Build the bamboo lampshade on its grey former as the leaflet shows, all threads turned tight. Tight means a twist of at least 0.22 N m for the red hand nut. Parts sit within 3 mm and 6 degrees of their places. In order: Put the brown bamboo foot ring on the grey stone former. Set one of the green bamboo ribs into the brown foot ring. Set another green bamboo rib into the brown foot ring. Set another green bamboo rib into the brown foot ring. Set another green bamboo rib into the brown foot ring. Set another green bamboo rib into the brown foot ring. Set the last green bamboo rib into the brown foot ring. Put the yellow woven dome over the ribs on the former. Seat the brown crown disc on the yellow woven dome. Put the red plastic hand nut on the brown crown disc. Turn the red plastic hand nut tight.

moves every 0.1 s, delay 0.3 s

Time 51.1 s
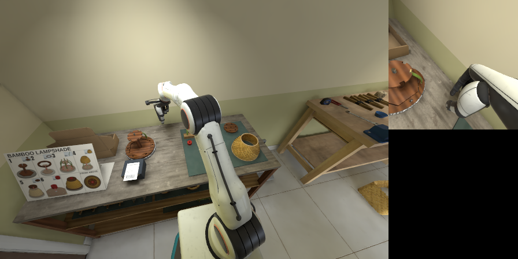C545 R445654431499599484458514590005t521548677i522586678m509562605r486557594l470555585e506559323

R548497512499527493500
R548498511499527493500
R547499510500528493500
R547499509500527493500
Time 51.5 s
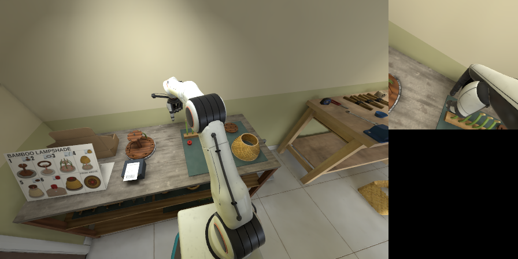C545 R463652436499598480495520598005t521548677i522586678m509562605r486557594l470555585e509558324

R547499508501528493500
R546500507502528493500
R546501506503528493500
R546501506503527493500
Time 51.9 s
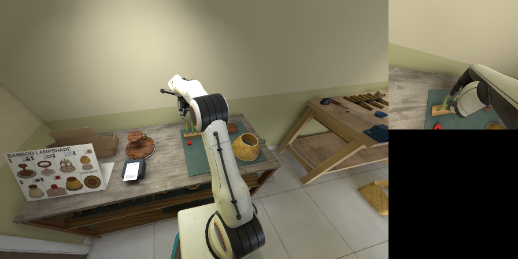C545 R484652441497598481537519591005t521548677i522586678m509562605r486557594l470555585e511559326

R545502505504527494500
R545502504505527494500
R544502503506527494500
R544504502507527494500
